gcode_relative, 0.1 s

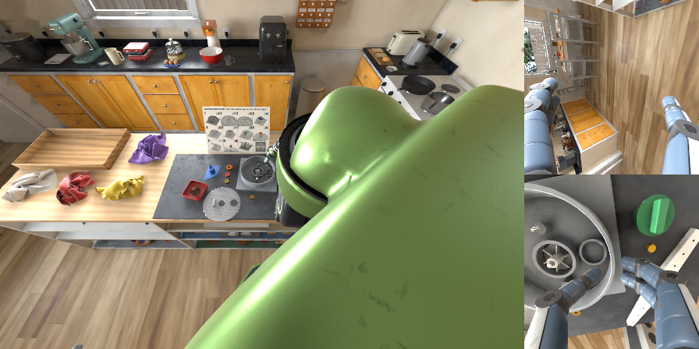R 372 -587 110, -5 0 -100, -88 -48 4, 22, tips 0 -20 145, 12 19 146, -12 19 146. L 408 407 267, 71 41 -57, -49 -28 -82, 126, tips 0 75 145, 12 -74 147, -12 -74 147. Base. Head -54 56. Camera 74 -59 922, 33 -45 -83, -81 -59 0

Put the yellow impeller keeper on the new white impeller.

T1 G91 G1 X-15.2 Y-7.9 Z-7.9 A0.0 B-0.2 C-0.9 S21.8
